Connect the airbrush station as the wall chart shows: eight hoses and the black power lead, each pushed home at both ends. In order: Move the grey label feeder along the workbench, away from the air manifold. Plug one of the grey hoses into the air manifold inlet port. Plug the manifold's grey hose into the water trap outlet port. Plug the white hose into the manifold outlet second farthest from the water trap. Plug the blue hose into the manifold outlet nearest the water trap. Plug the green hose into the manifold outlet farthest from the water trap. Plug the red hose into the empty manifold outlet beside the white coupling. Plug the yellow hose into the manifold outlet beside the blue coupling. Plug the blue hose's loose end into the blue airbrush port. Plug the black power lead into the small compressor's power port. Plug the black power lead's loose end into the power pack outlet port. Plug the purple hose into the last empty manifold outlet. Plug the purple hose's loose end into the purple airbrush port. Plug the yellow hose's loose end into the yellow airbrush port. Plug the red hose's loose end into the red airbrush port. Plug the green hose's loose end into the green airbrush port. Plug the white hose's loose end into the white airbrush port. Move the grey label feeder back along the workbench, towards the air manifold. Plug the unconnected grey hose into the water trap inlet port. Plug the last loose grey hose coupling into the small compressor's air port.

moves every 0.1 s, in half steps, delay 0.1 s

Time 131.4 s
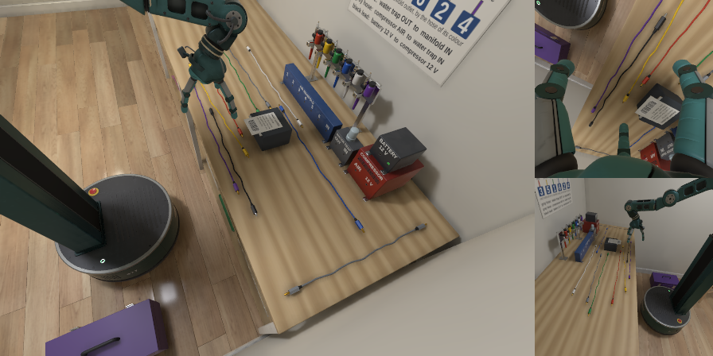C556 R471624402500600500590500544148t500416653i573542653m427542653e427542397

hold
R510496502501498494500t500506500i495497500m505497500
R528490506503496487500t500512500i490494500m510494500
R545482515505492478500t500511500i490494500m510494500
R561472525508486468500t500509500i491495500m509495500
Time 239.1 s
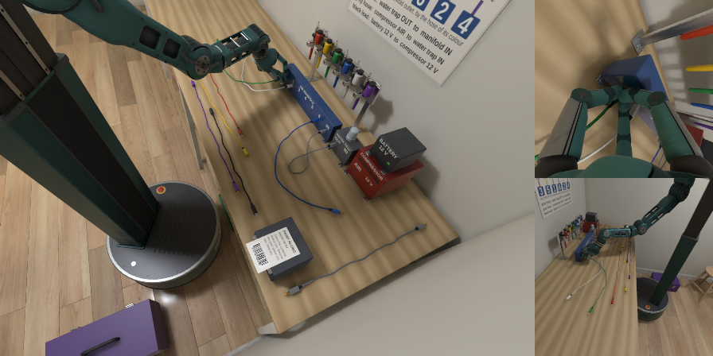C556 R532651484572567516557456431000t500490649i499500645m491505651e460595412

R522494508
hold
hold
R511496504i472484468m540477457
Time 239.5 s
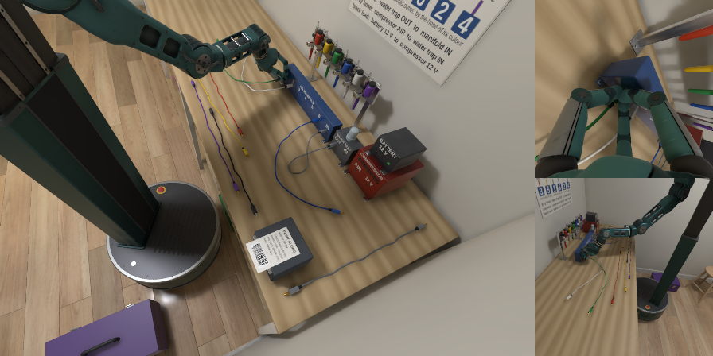C556 R533651484572567516557456431000t500490649i499499645m491505651e460595412

R504498502502500496500t500522485i481489480m532481470
R500502500508496488500t500505497i500500498m511493491
R496502498514492479500t500492503i516509507m494503501
R495504497517490473500t500490503i519511507m492505501
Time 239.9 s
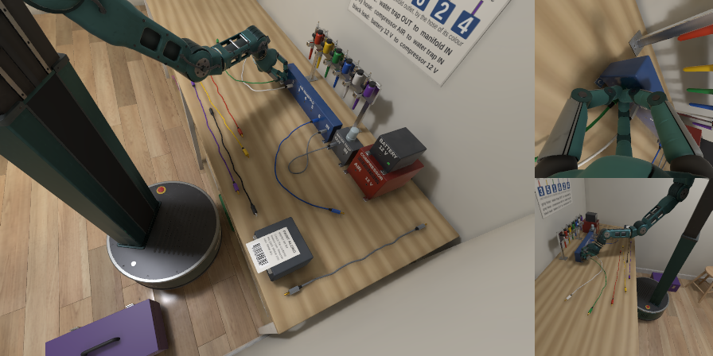C556 R533651484575564519556455430000t500489649i500500646m491505651e458598410

R493508495517490470500t500491503
R493510495517490470500i513508504m494503501
R493512495517488470500t500499501i512507504m498501501
R492514494517488470500
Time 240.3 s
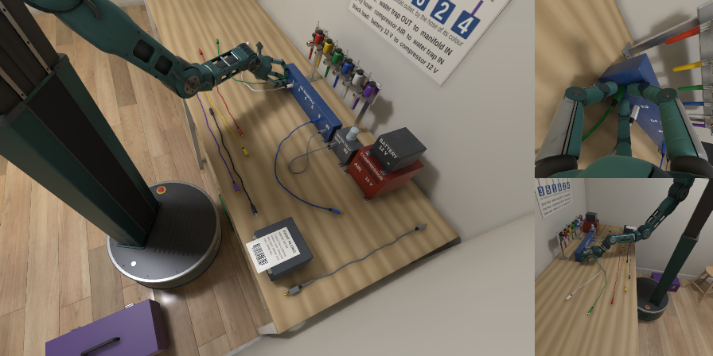C556 R531652483584545531551453428021t500479652i514508651m483510652e451606402

R491516492515490475500i507504503
R494512492510494484500
Ri497498500
Ri495497499
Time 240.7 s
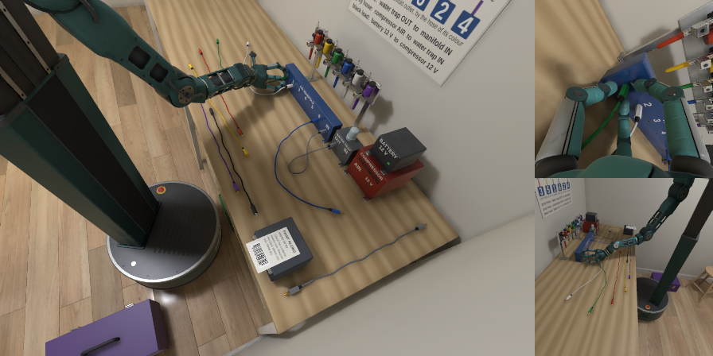C556 R530654482588526541548452427028t500479653i523513654m483510653e448609398

Rt500504500i494497499m503498500
Rt500506500i493496499m505497500
Rt500506500i494496499
Rt500506499i494497499m505497499
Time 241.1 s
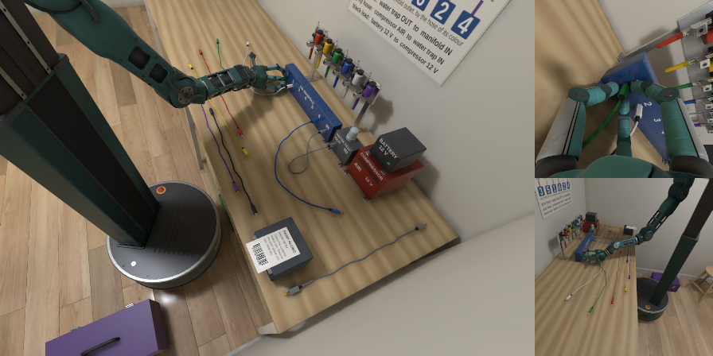C556 R530654482588526541548452427020t500483653i517510653m485509653e448609397

Rt500506500i495497500m505497500
Rt500501500i495497500
Rt500502499i499499499m501499499
Rt500518491i480489487m520488487
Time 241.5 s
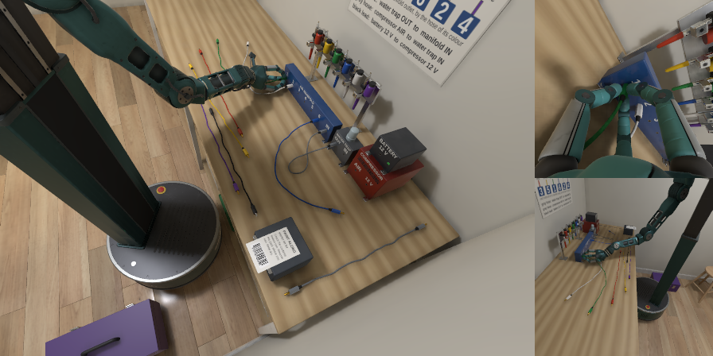C556 R530654482588526541548452427010t500487654i512507653m489506654e448609397

Rt500532479i465480469m535480468
Rt500539469i457475453m543475452
R500500500i458476454
R503500500t500534475i462478463m539478462
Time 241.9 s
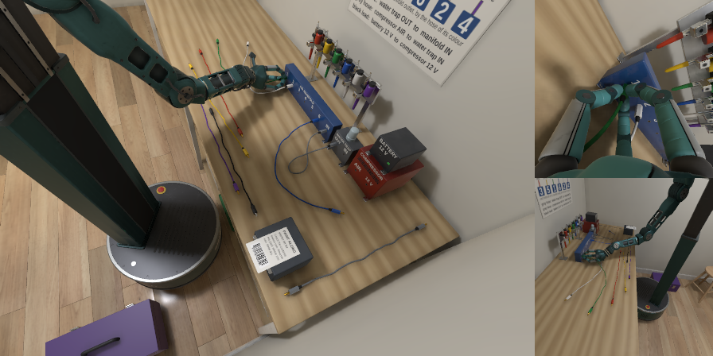C556 R530654482588525541548452427005t500490652i509505652m491505652e448609397

R507500502500500497500t500529481i467481472m534481471
R511500504502500496500t500530479i466480469m535480468
R516500507502500496500t500533475i462478463m538478462
R520498509t500536472i460477458m541476457
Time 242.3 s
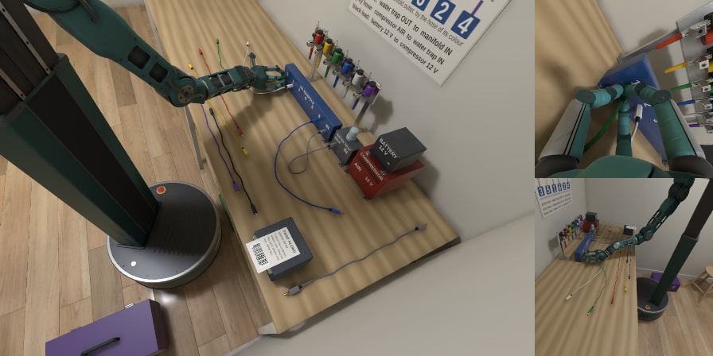C556 R530654482588524541548451427005t500490652i510506652m490505652e448609398

R520498509t500537470i459476455m542476454
R523498509502500499500
R524496511
hold
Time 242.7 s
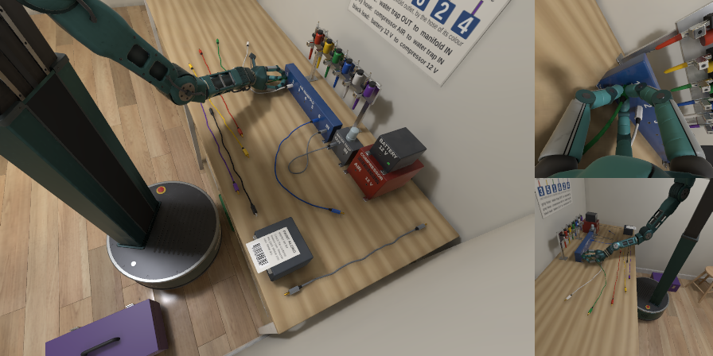C556 R530654483588523542547451427004t500490652i509505651m491505652e450608399

R524496511500502500500
hold
hold
R512498506t500536471i459476457m542476455
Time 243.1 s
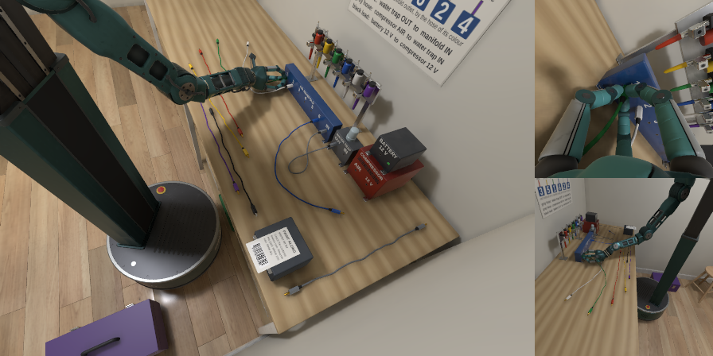C556 R530654483588522541547451426004t500490652i509505651m491505651e450608399

R500500500t500527480i468482471m533481470
R497500500t500505494i490494492m510494491
R496500498t500489500i508505501m492505500
R491498495t500487501i511506501m489507501
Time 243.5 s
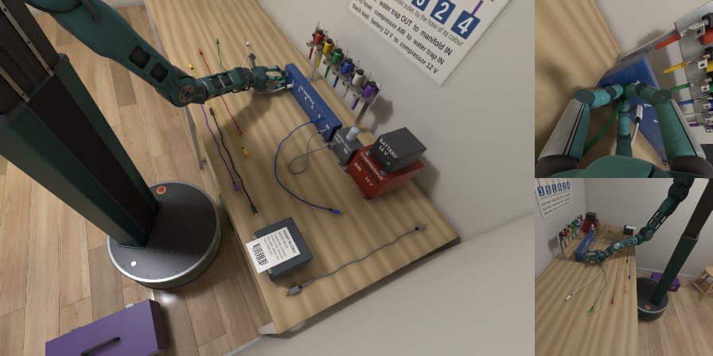C556 R530654482589522541546451426006t500489651i510506651m490506651e448609398

R482498494t500487502i512507502m488507502
R470492491500498500500t500494501i507504501m490506502
R456482487t500499500i502501501m493504501
R447464479t500502500
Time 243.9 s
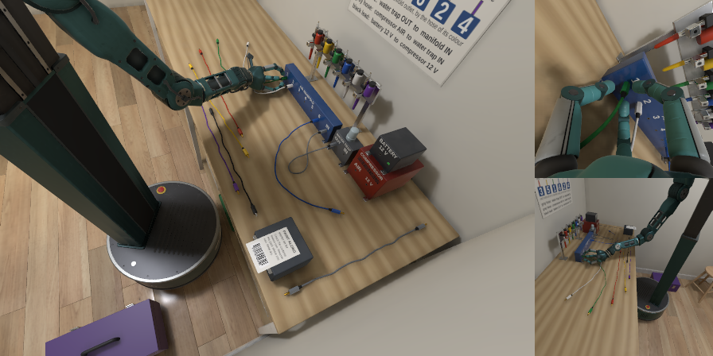C556 R527653481588522541547451426033t500475652i521512652m479512652e445611395

R443446471500502503500m498501500
R442442460494510515500t500501500m501500500
R443450446486522527500m503498500
R452472428482536535500m504498500
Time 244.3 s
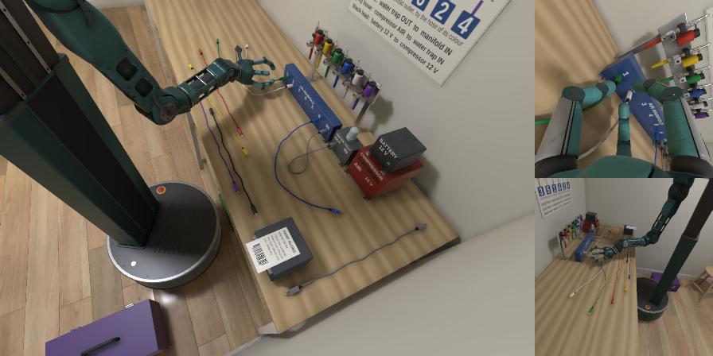C556 R515644475588527539548452426034t500477652i521512653m475514653e435617385

R460492416481548536500m504498500
R465504413482558532500
R466504414486562527500
R468504420491566520500
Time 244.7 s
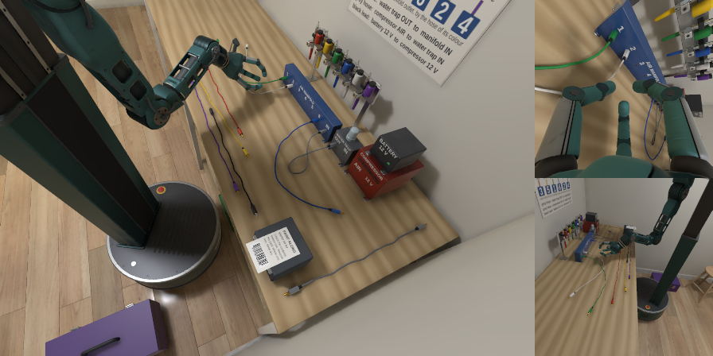C556 R506641458585552507535453419031t500477652i521512653m479512653e431618383

R468502426494568515500
R467502431499568511500
R467502434501568507500
R469500437503566503500
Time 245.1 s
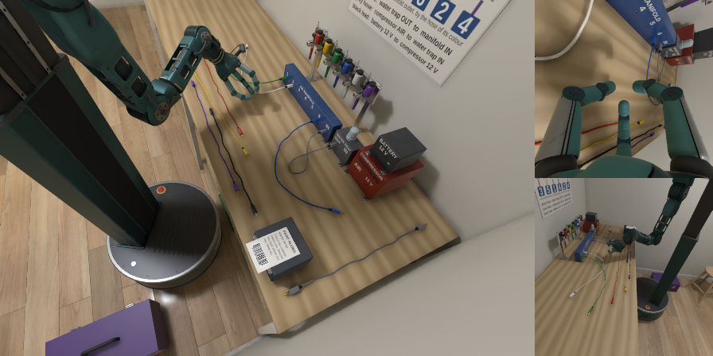C556 R498642440572561467501452412030t500477652i521512653m480512653e431617386

R471502439504566499500
R473506447507562496500
R475512456508554494500
R479522465506546492500
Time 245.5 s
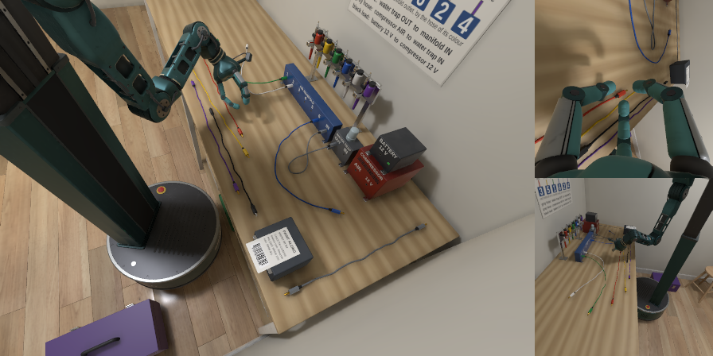C556 R492643427549564441461456420030t500477652i521512653m480512653e431616388

R483532473505536493500
R490536485503524495500
R494534492503512497500
R497522497
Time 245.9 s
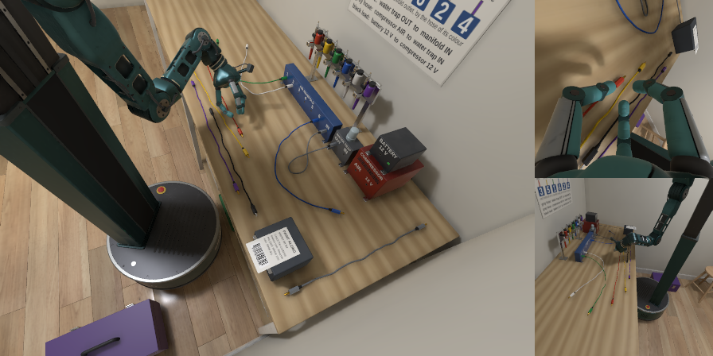C556 R488649421535564432438461431030t500477652i521512653m480512653e431617388

hold
hold
hold
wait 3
R496516498499486498500
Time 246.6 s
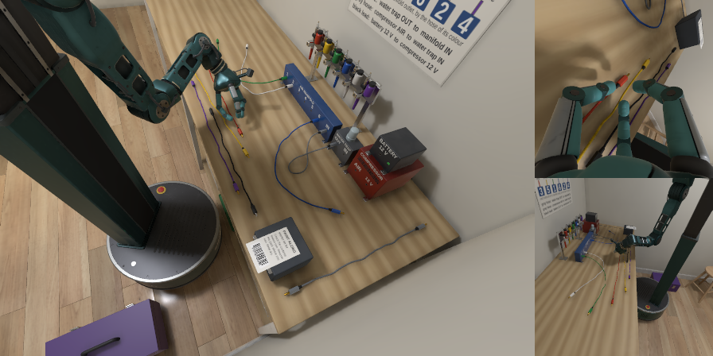C556 R487651420534565432437462432030t500477652i521512653m480512653e431617387

R493532495499472498500
R494534492500472500500
R496526493500480500500
R501516494500490500500
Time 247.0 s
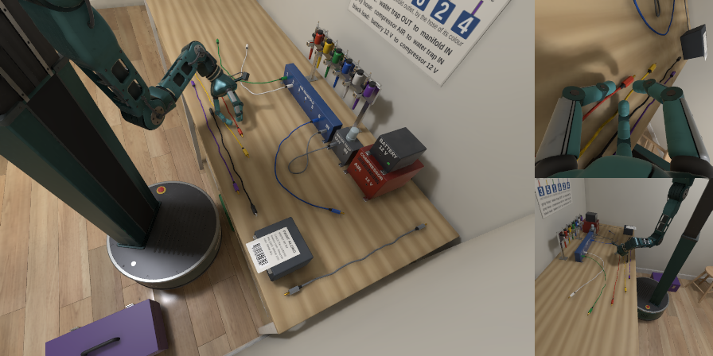C556 R487656419544564437447462424030t500477652i521512653m480512653e428618381

R505508496t500502500i497498500m503498500
R504504499t500505500i495497500m505497500
R502506499
R499506498t500505500i495497499m505497499
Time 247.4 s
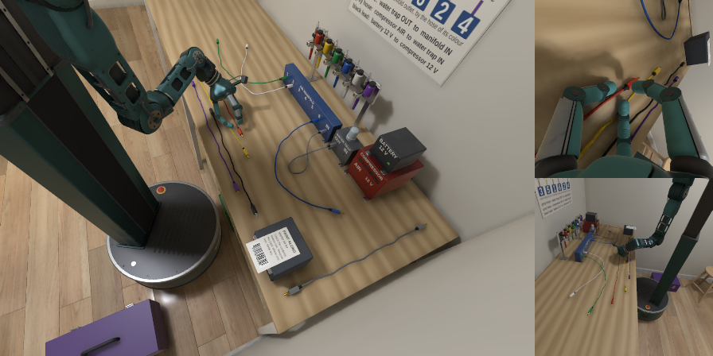C556 R487659419547564439451462422025t500479652i518511653m482510653e427619379

R500506500t500505500i495497499m505497499
R500506500t500504500i495497500m505497500
R502506499t500504500i496498500
Rt500504500i496498500m503498500
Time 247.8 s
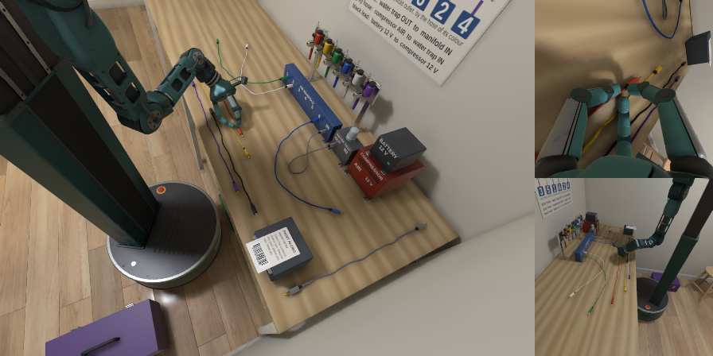C556 R487659419547564439451462422012t500486652i513507652m488507652e427619379

R502504499t500503499i496498498m504498498
Rt500505498i493496496m507496496
Rt500507497i491495495m509495495
hold
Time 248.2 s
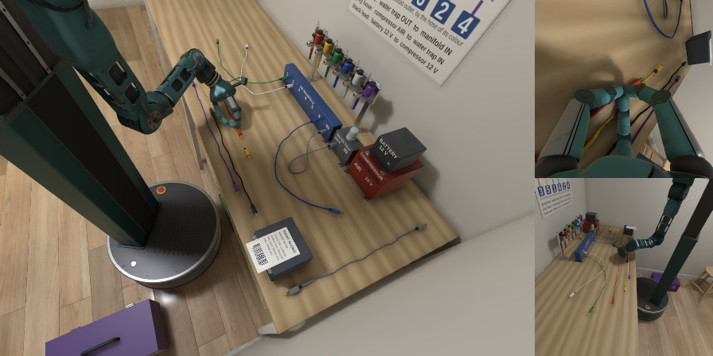C556 R487660418547564439451462422002t500490651i508504651m492505651e427619379

hold
hold
R515500506
R529500513
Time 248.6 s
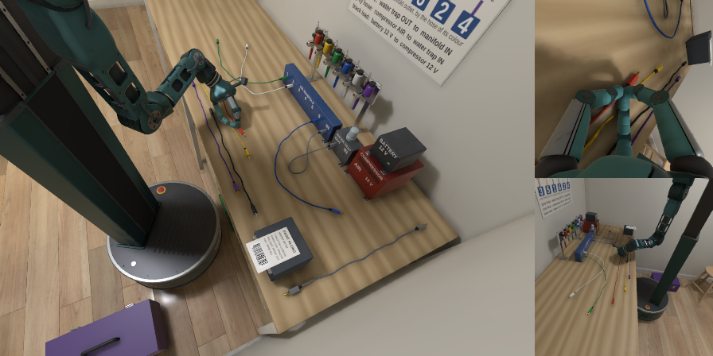C556 R487660419547564439451462422000t500491651i506504650m493504651e427619379

R534498516
R530498514
R518498509t500500499i499499499m503498498
R507496502t500492500i507504501m494504500
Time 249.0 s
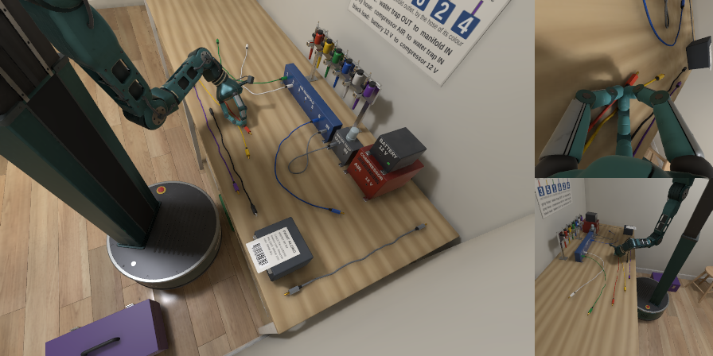C556 R493660421546564439450462422000t500491651i506504650m493504651e430618383

Rt500487501i513508502m488507501
R500496500t500487501i513507502m487507501
R500494500t500493501m491505502
R500494500t500496501m494503502
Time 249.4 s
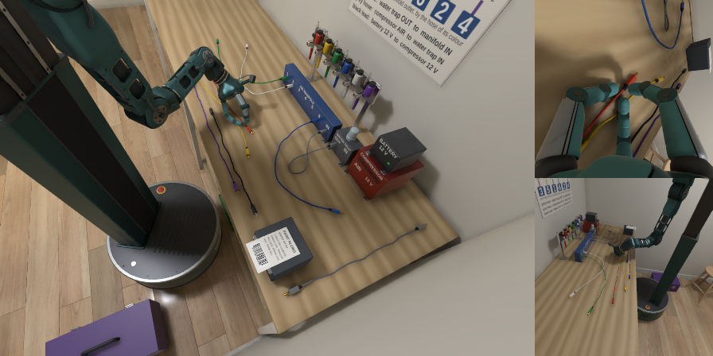C556 R494659422547564439450462422021t500480652i516509652m484509651e430618384

R500496500m496502501
Rm498501500
Rm501500500
hold
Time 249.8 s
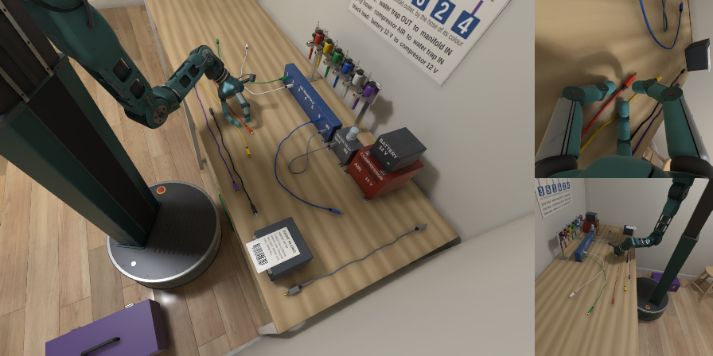C556 R494658422547564439451462422031t500476653i520512652m479512652e430618384

R500498500
R501488502500506500500
R504480505500514500500
R507474505500520500500
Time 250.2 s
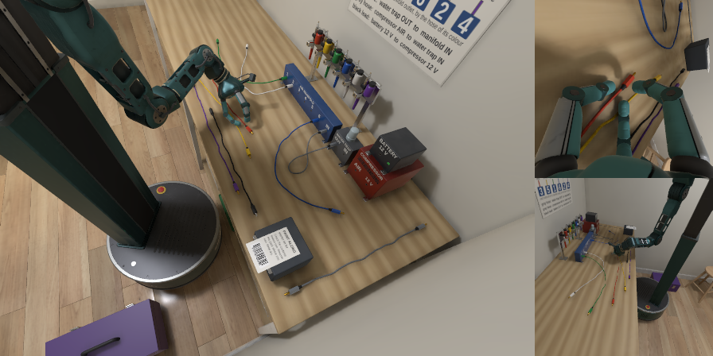C556 R494657422546564438449462423030t500476653i520512652m480512653e430618384

R505476503500518500500
R504484502500512500500
hold
hold
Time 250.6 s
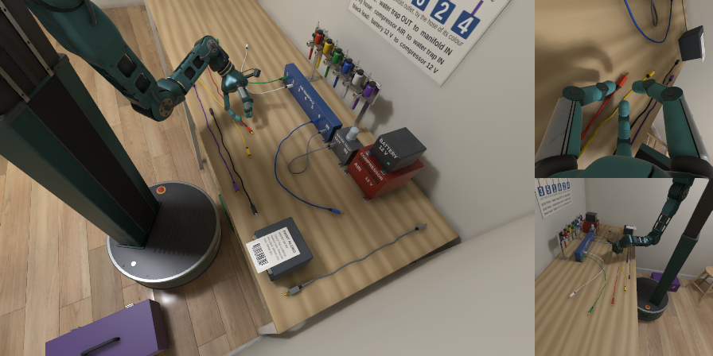C556 R495653423538564434441462429030t500476653i520512652m480512653e433616389

hold
hold
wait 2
R507512484500496500500t500505500i496498500m504498500
R515524465500492500500t500510496i488493494m513493494
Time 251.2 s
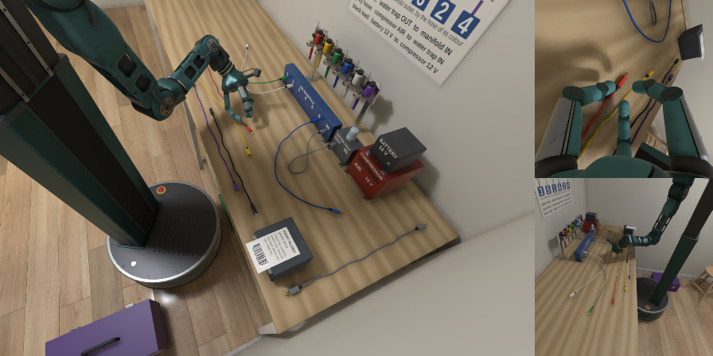C556 R495653422538564433441462429030t500477653i520512652m480512653e433616390

R518528459500492500500t500502500i499499500m502499500
R516524466500494500500t500504499i495497498m505497498
R512516477t500514493i483490490m517490489
R507510489t500495501i506503502m494504502
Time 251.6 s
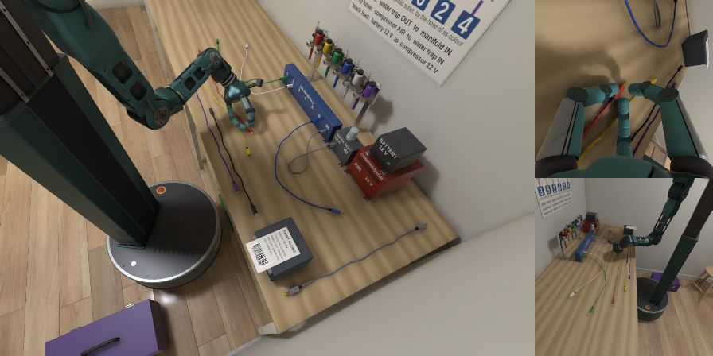C556 R499658415541564435444461427014t500484651i513508650m487507650e432618383

R500504500t500484503i515509504m484509504
R492502506t500477504i519511505m477513505
R484498515t500488501m487508502
R477498526t500491502m491505501
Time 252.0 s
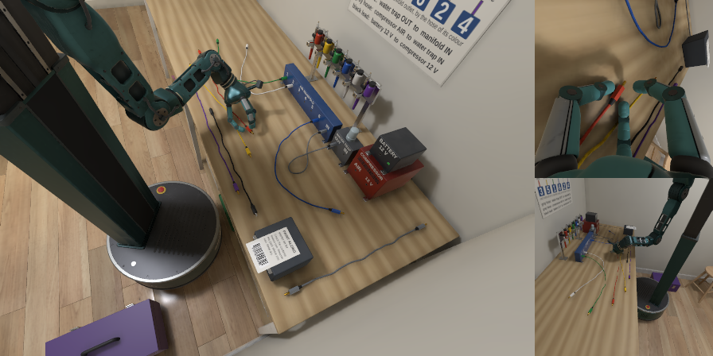C556 R498658415542564435444462427037t500473651i523513652m476514652e431618382

R477498532t500493502
R478498530501500502500
R486500521
Rt500501500i498499500m501500500
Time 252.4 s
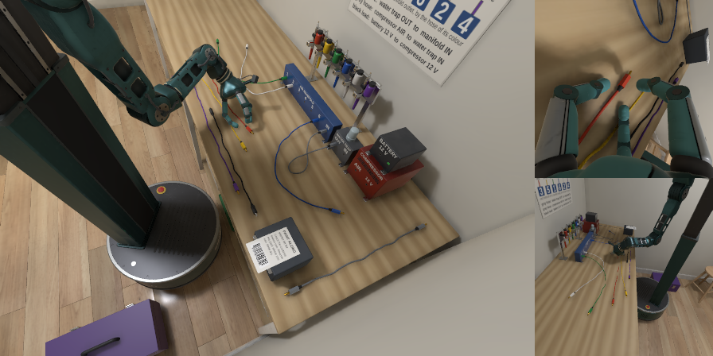C556 R494658421542564436444462426047t500468653i526515652m471517653e431617385

R505502491t500508500i495497500m507496500
R515504477t500511500i496498500m510494500
R521504472t500505500i496498500m510494500
R518504475t500504500i496498500m505497500
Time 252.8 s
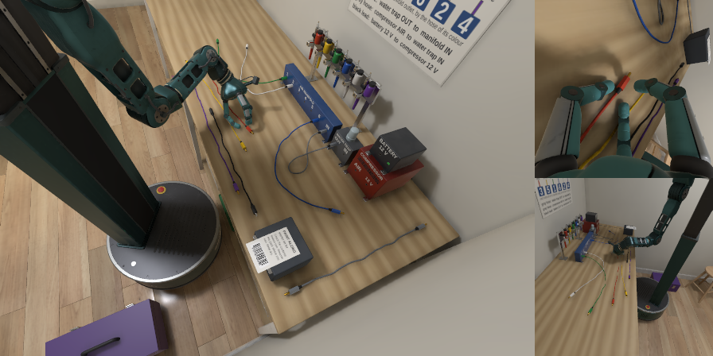C556 R496658418541564436444462426033t500476653i522513652m478513653e431617384

R512504483i496498500m503498500
R507504489t500506498i495497498m506496497
R505508496t500517492i481489489m521488488
R502510499t500526485i470482478m532482476
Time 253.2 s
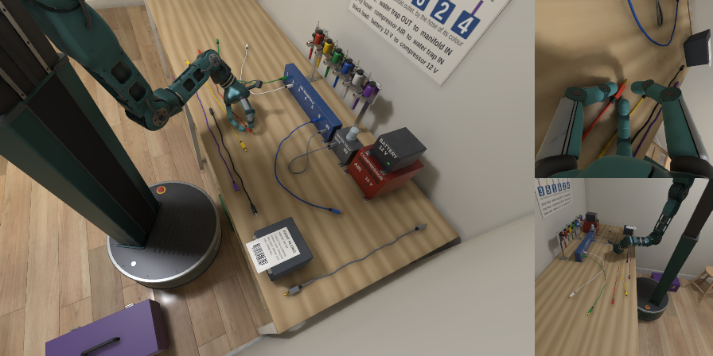C556 R498659415541565436444462426020t500482651i517510651m485509651e431618382

Rt500523486i473484479m528484478
Rt500515493i490494494m521488486
Rt500514493m522488485
Rt500524484i480488482m533481470
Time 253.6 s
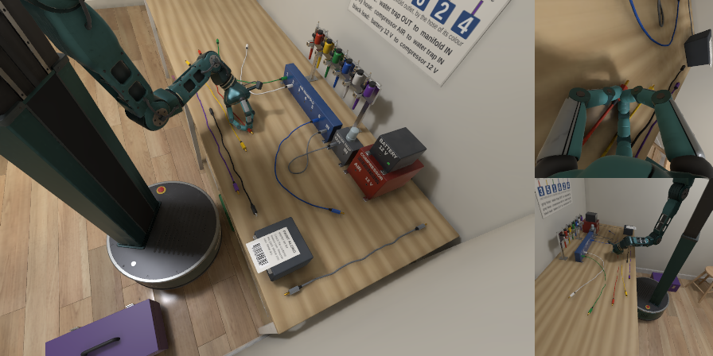C556 R498660415541564436444462426000t500489648i502501643m490506649e431618382

Rt500528480i477486476m536480464
Rt500529479i475486475m537479462
hold
hold
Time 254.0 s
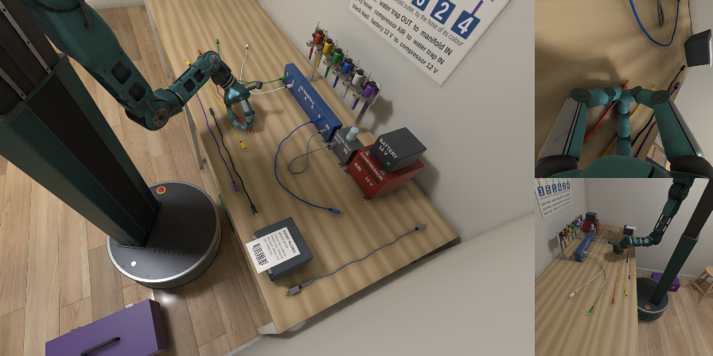C556 R498660415541564436444462426000t500489648i501501643m490506649e431618382

R501484502498498501500
R504464505497496503500m538479461
R512450511495486507500
R518452519493476513500
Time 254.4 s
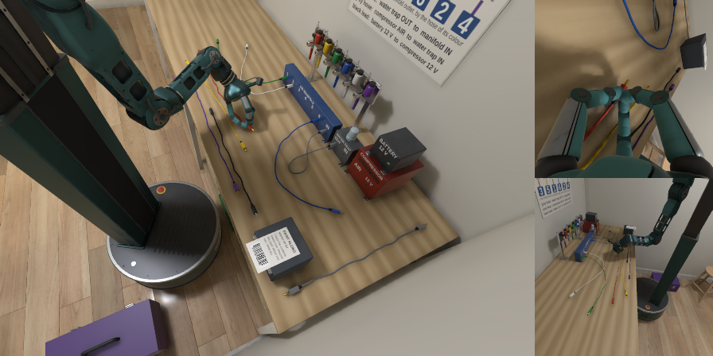C556 R499655416542564436447460425000t500490648i501500644m491505649e431618383

R523466528490466516500
R528484534490460516500
R532496539491458515500t500528480i476486474m538479459
R532500539494456515500
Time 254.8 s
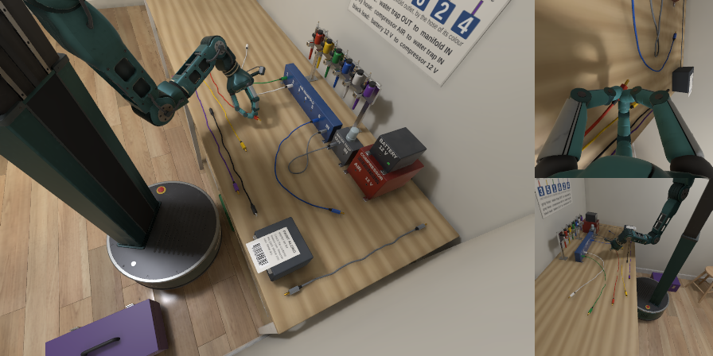C556 R504649422550565443472450418000t500490648i501500644m491505650e434617386

R532502539494456512500
R532502539498456510500
R532502539499454508500
R533500540502454506500
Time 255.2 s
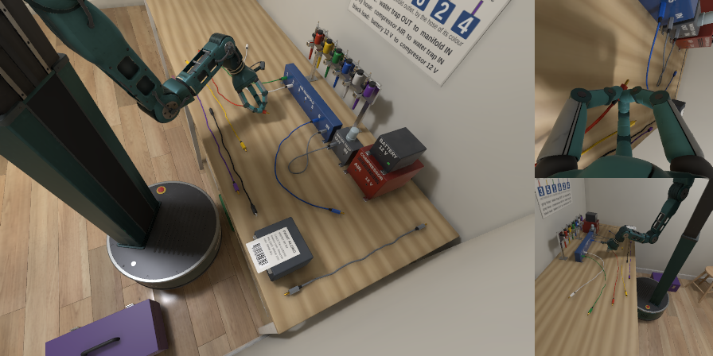C556 R511650431561568459503446416000t500490648i501500644m491505649e438615388

R531502542504454505500
R533502540507454502500
R533502540509454498500t500528481m538479459
R534502542510454497500m539479459
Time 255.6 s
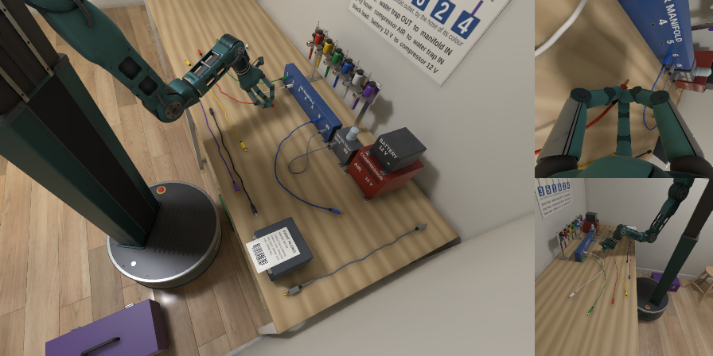C556 R518650440569570483532449420000t500490648i501500644m491505649e441615388

R535502543511456494500m539479458
R540500542512460493500m539479458
R546500540512468493500i475485473m539479457
R553502537509478492500m539479457
